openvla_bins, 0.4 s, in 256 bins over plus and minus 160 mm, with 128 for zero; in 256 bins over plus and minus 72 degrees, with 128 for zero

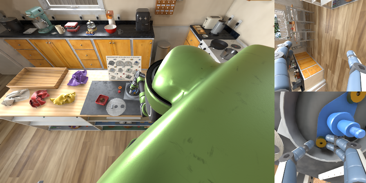R -32 14 1018, 0 56 83, 82 -47 32, 28, tips 0 -23 145, 12 21 146, -12 22 147. L -545 516 442, -82 25 52, 57 51 65, 126, tips 0 75 145, 12 -74 147, -12 -74 147. Base. Head -54 56. Camera 922, 0 -56 -83

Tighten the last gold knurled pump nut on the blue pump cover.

128 128 128 128 131 132 31 128 134 128 128 123 128 128 122 128 128 128 128 128 128 128 255 128 128 128 128 128 128 128 128 128 128 128 128 128 128
